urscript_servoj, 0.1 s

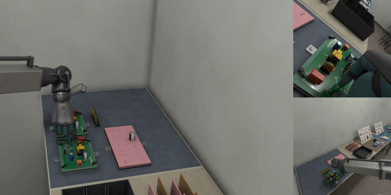R joints -32 77 216 -32 -98 124, 643 244 41, 1 -2 -100, -1 -100 2, 0, tips 15 38 122, 16 61 122, 7 32 70, -8 28 64, -17 31 56. Torso joints 693. Base. Camera 565 -830 758, 29 84 -45, 95 -29 8
servoj([-0.5540, 1.3489, 0.216, -0.5575, -1.7094, 2.1570])
rq_move(255)
set_thumb([0.015, 0.038, 0.122])
set_index([0.016, 0.061, 0.122])
set_middle([0.007, 0.032, 0.070])
set_ring([-0.008, 0.028, 0.064])
set_little([-0.017, 0.031, 0.056])
set_torso([0.693])
set_base([0.000, 0.000, 0.0000])

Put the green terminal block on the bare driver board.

servoj([-0.5518, 1.3419, 0.216, -0.5541, -1.7004, 2.1587])
rq_move(254)
set_thumb([0.017, 0.053, 0.116])
set_index([0.018, 0.049, 0.119])
set_ring([-0.008, 0.028, 0.063])
set_little([-0.016, 0.031, 0.057])
